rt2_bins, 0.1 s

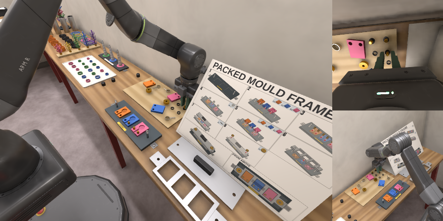R 643 -236 34, 0 0 -100, -14 -99 0, 19. Camera 193 -479 482, 57 44 -69, 63 -78 2

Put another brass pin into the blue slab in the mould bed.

0 128 128 128 128 128 128 255
